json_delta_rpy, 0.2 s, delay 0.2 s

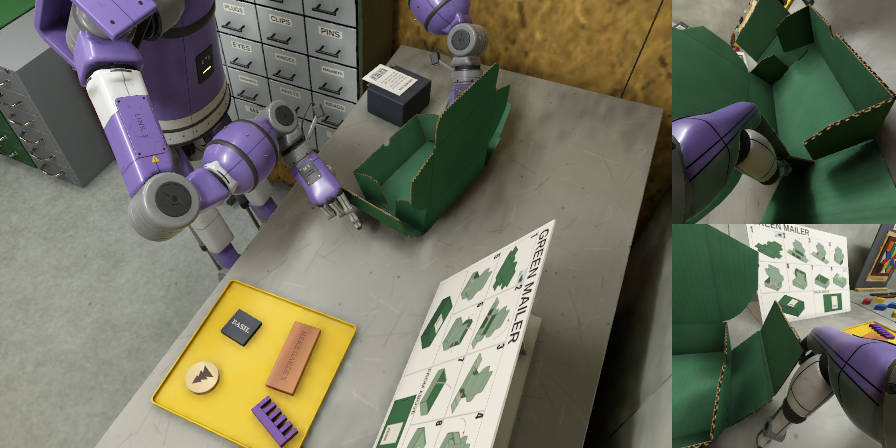R 410 -63 59, 34 29 -89, 76 -65 7, 71, tips 15 -12 123, 15 104 124, 6 44 74, -10 40 66. L 549 229 48, 30 9 -95, -11 99 6, 0, tips 11 -41 123, 17 -51 124, 7 -45 63, -10 -43 56. Base. Camera 799 -704 914, -35 53 -77, 87 50 -5

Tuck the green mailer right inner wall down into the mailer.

{"right": {"grip": 0.75}, "left": {"position": {"x": -0.9, "y": 0.3, "z": -3.8}}}
